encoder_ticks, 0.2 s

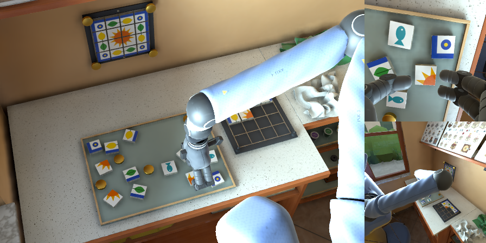R joints 117 26 -115 127 -66 12 5, 579 -53 42, 1 0 -100, -100 -7 -1, 45, tips 0 -34 158, 15 33 161, -15 33 161. Torso joints 552. Base. Camera -117 233 1358, 55 -19 -81, -31 -95 1
3383,2343,744,3498,1298,2183,2101,45,0,-34,158,15,33,161,-15,33,161,552,0,0,2048

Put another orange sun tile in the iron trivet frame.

3369,2341,734,3496,1305,2164,2094,45,0,-34,158,15,33,160,-15,33,160,552,0,0,2048
